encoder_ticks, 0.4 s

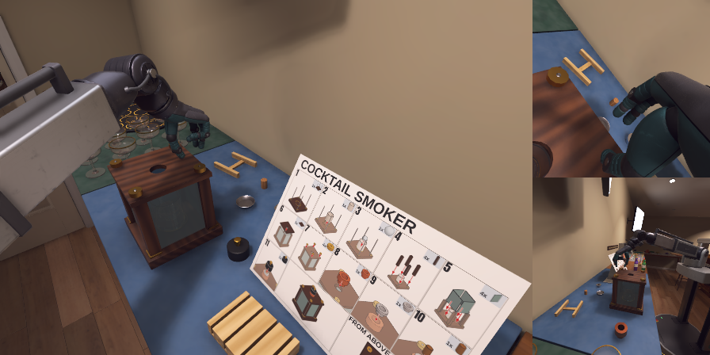R joints -20 99 168 -10 -63 17, 760 251 1107, 1 0 -100, 100 10 1, 42, tips 14 19 122, 24 76 123, 6 76 122, -9 31 78, -18 32 70. Torso joints 706. Base. Camera 366 -294 1457, 65 52 -56, 61 -79 -2
1815,3174,168,1934,1333,2238,42,14,19,122,24,76,123,6,76,122,-9,31,78,-18,32,70,706,0,0,2048

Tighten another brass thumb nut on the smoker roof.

1753,3163,220,1918,1339,2260,42,15,19,122,24,76,123,6,76,122,-9,31,77,-18,32,70,706,0,0,2048
